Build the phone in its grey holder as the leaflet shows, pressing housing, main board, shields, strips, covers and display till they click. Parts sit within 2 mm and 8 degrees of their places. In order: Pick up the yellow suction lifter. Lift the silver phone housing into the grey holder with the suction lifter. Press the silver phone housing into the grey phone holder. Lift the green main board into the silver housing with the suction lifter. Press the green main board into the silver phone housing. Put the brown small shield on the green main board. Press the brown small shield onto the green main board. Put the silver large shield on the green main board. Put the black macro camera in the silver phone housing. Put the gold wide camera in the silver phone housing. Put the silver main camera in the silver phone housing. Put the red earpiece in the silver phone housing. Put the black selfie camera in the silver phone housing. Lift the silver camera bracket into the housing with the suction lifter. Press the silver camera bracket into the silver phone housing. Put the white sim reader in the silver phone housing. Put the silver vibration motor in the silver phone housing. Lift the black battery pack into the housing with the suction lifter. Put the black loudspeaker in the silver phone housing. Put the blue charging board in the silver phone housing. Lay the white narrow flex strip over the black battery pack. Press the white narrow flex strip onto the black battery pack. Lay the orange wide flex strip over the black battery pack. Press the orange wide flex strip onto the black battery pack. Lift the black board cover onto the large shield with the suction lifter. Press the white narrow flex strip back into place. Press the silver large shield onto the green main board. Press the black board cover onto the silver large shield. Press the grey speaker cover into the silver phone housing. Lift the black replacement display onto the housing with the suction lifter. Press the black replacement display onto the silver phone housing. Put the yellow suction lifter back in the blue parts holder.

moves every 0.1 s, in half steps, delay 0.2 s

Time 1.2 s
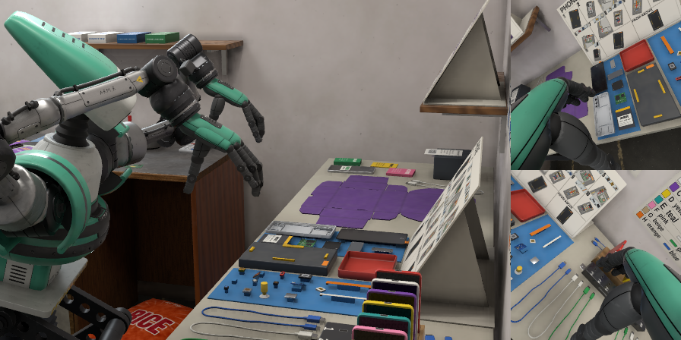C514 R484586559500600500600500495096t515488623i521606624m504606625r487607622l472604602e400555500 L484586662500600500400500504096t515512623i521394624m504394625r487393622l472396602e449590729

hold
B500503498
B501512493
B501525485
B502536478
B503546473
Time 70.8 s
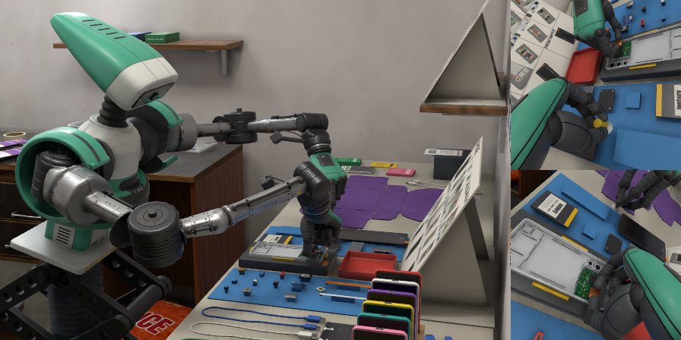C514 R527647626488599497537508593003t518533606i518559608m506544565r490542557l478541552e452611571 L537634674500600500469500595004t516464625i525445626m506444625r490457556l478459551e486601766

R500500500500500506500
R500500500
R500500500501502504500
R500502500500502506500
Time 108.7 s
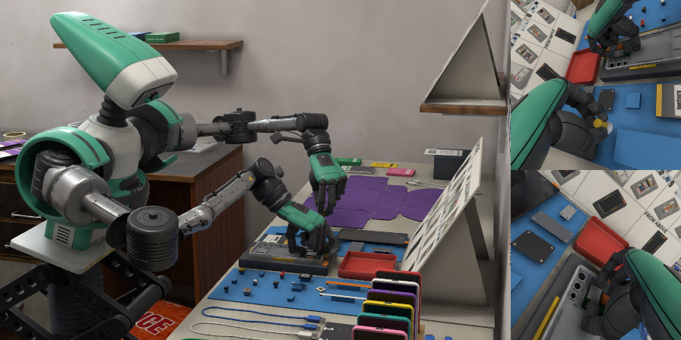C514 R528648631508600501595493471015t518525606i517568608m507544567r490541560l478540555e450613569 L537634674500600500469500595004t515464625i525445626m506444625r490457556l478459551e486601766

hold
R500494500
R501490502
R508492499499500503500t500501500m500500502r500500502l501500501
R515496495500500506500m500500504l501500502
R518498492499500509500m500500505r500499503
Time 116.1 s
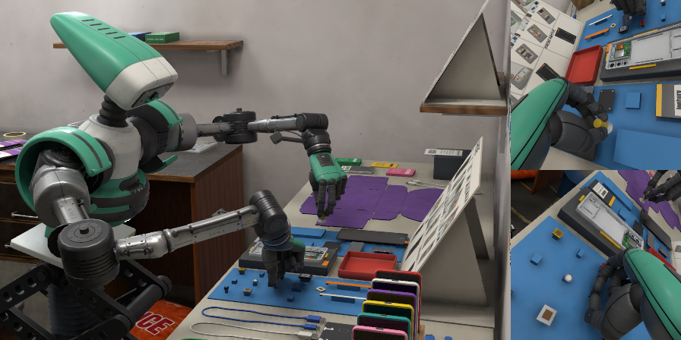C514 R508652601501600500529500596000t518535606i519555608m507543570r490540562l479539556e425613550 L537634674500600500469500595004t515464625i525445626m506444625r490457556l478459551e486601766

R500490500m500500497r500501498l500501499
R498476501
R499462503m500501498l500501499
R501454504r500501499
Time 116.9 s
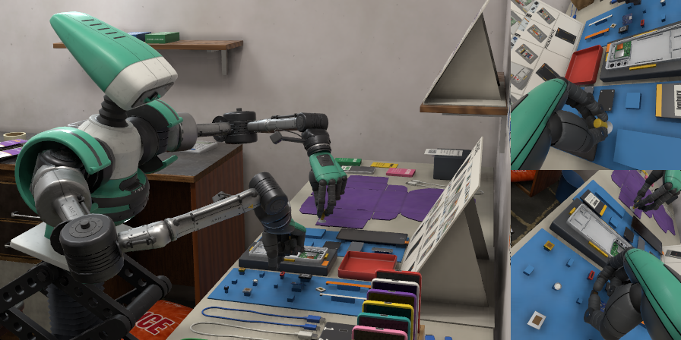C514 R509643603500600500529500596000t518535606i519555608m507544565r490541558l479541553e428610551 L537634674500600500469500595004t515464625i525445626m506444625r490457556l478459551e486601766

R543498589504504499500
R543498589503504497500
R543502589505504496500
R542504585505502496500
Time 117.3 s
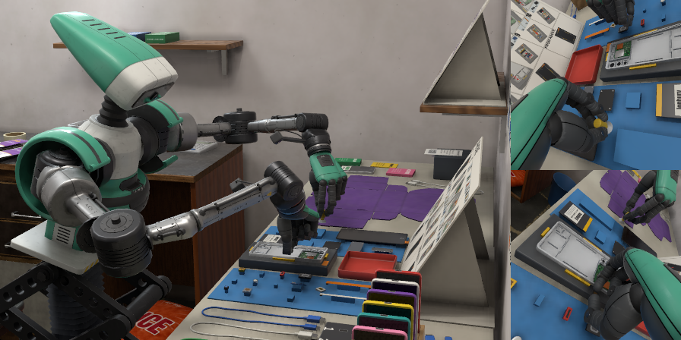C514 R518641623501600503532497595000t518535606i519555608m507544565r490542558l478541552e443611561 L537634674500600500469500595004t515464625i525445626m506444625r490457556l478459551e486601766

R533512565503502497500
R517528534e514508519
R506532511e501508502
hold
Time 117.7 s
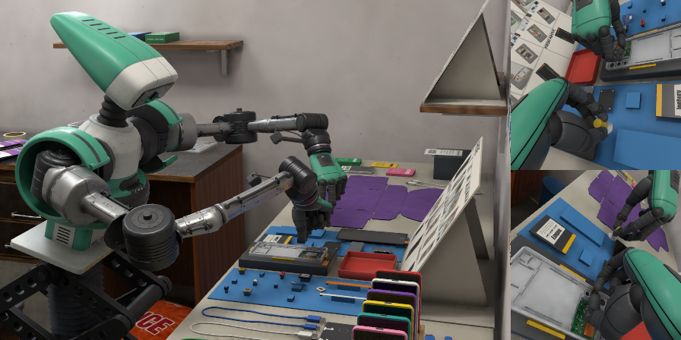C514 R526643639502600506533494594000t518535606i519555608m507544565r490542558l478541552e450612569 L537634674500600500469500595004t515464625i525445626m506444625r490457556l478459551e486601766

hold
R498498501
hold
hold
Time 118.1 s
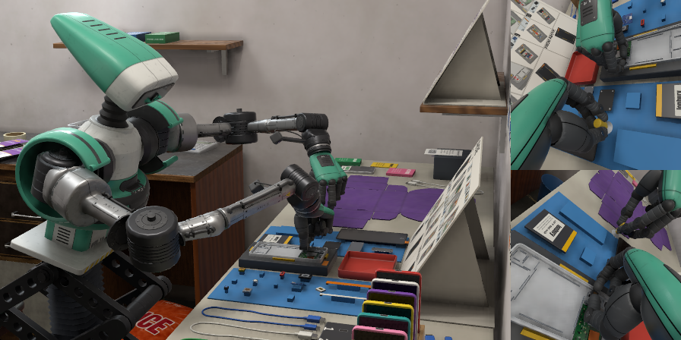C514 R526647640503600506533493594000t518535606i519555608m507544565r490542558l478541552e451613569 L537634674500600500469500595004t515464625i525445626m506444625r490457556l478459551e486601766

R500502500502498499500
R500504500
R500504500500498500500
hold
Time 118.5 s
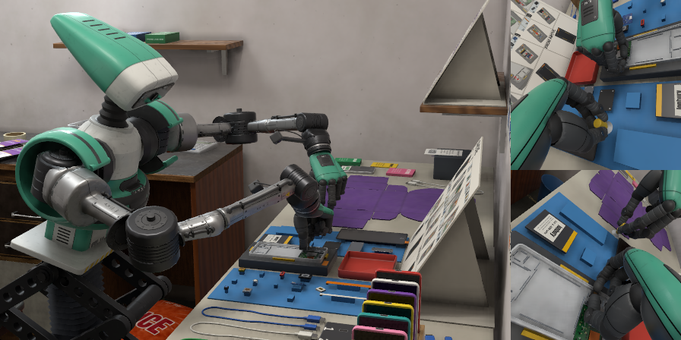C514 R526647640503600506533493594000t518535606i519555608m507544565r490542558l478541552e450613569 L537634674500600500469500595004t515464625i525445626m506444625r490457556l478459551e486601766

hold
R499500498
hold
hold
Rt499504499i501495497
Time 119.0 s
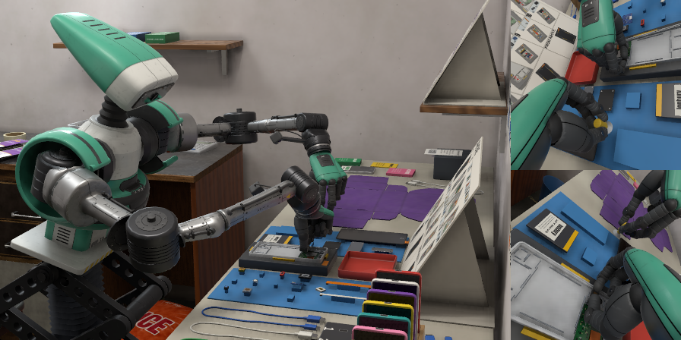C514 R526648640503600507532493595000t518535606i519555608m507544565r490542558l478541552e451614569 L537634674500600500469500595004t515464625i525445626m506444625r490457556l478459551e486601766

hold
hold
Rt500502499i500498499
Rt501500499i500501500
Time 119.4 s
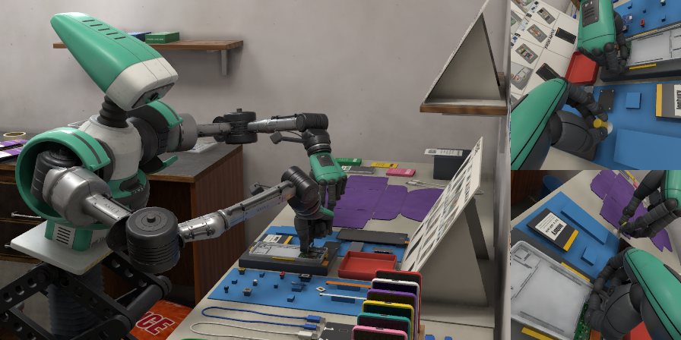C514 R526648640503600507532493594000t517534607i519555608m507544565r490542558l478541552e450614569 L537634674500600500469500595004t515464625i525445626m506444625r490457556l478459551e486601766

Rt501499499
Rt501498499i500503500
Rt500497500i499504500r500500501
Ri499506500m500499504r500500503l500500502
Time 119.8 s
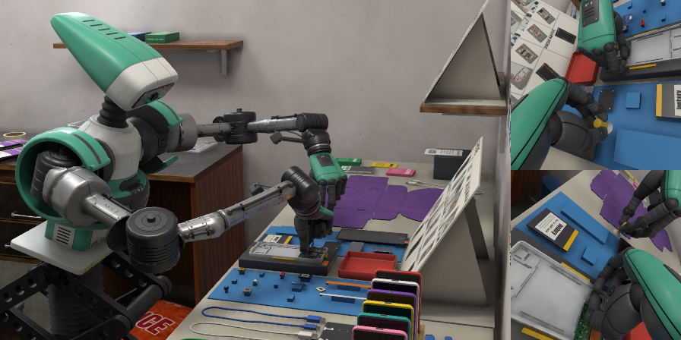C514 R526648640503600506532493594001t518534606i519556608m507544565r490542558l478541552e450614569 L537634674500600500469500595004t515464625i525445626m506444625r490457556l478459551e486601766

Rt499499500m500500506r500500504l500500503
Rm500500506r500500504l500499503
Rm500500505r500500503l500500503
Rm500500502l500500502
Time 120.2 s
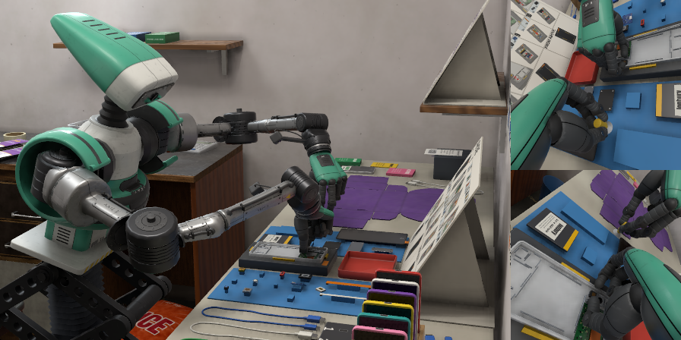C514 R526648640503600507532493594006t518531606i518562608m507544569r490542561l478541555e450614569 L537634674500600500469500595004t515464625i525445626m506444625r490457556l478459551e486601766

R499492498m500500502r500500502l500500502
R499478498m500500502
R493472498500506500500
R486476494500516500500r500499501
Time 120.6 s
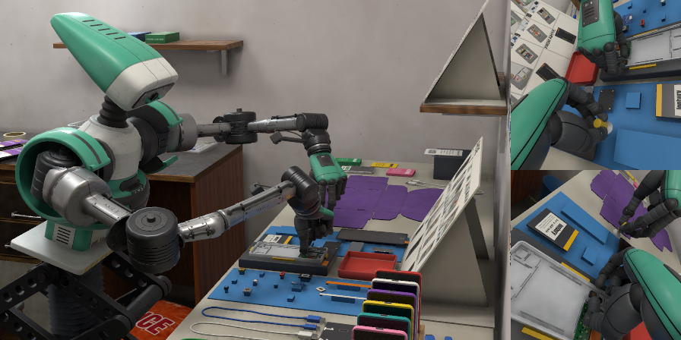C514 R526647640503600507532493594006t517532606i518562608m507544573r490542564l478540558e451613569 L537634674500600500469500595004t515464625i525445626m506444625r490457556l478459551e486602766

R477484488501526502500l501499501
R470492484499532503500r500499501
R467498481499536503500r500499501
R467500483499538503500l500499501
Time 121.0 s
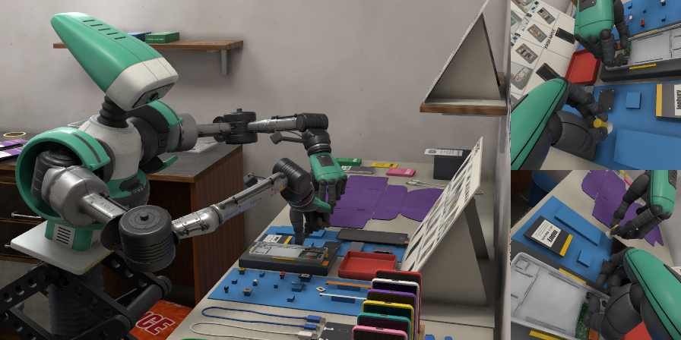C514 R523642638503600506545493589006t517532606i518562608m507544574r490541565l478540559e446611563 L537634674500600500469500595004t515464625i525445626m506444625r490457556l478459551e486601766

R467500483501538502500
R467500483501538502500
R467500483499538503500
R467498483499538503500e471486480
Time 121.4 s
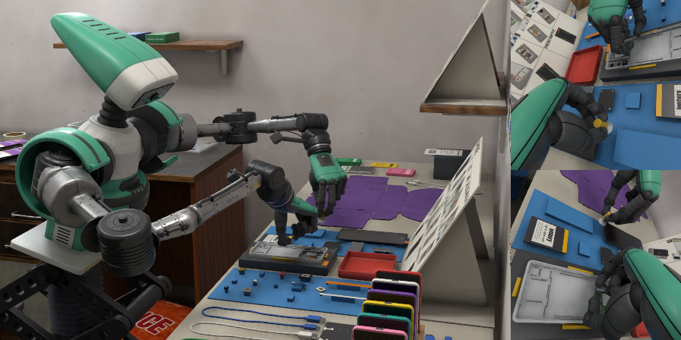C514 R517642634503600505566494575006t517532606i518562608m507544574r490540566l478539560e439611558 L537634674500600500469500595004t515464625i525445626m506444625r490457556l478459551e486602766

R469498483499538503500
R467500483499538503500
R467502483499538503500
R469500483499538503500
